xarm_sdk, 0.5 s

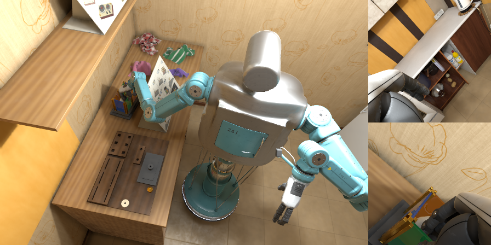R -105 -707 124, -1 9 -100, 7 -99 -9, 0, tips 15 39 124, 24 54 125, 7 53 125. L 376 171 473, 0 0 -100, -100 0 0, 96, tips 15 12 123, 21 -106 124, 4 -106 125. Base. Camera 722 -114 1271, -56 -14 -82, -33 94 7
right.set_servo_cartesian([-104.6, -706.8, 124.4, -175.0, 0.1, 4.1])
right.set_gripper_position(0)
right.move_thumb(14.9, 39.0, 123.8)
right.move_index(24.5, 54.0, 125.3)
right.move_middle(7.0, 53.1, 125.4)
left.set_servo_cartesian([375.7, 170.9, 473.1, 180.0, 0.0, -90.0])
left.set_gripper_position(850)
left.move_thumb(15.2, 12.0, 123.1)
left.move_index(21.2, -105.7, 124.2)
left.move_middle(4.1, -106.2, 125.3)
base.move(0.0, 0.0, 0.0)

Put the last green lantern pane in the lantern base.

right.set_servo_cartesian([-104.7, -705.9, 133.4, -176.0, 0.1, 4.1])
right.set_gripper_position(48)
right.move_thumb(15.1, 36.3, 124.0)
right.move_index(24.4, 56.5, 125.4)
right.move_middle(6.7, 55.6, 125.6)
left.set_servo_cartesian([375.7, 171.2, 473.2, 180.0, 0.0, -90.0])
base.move(-0.2, 0.0, 0.0)
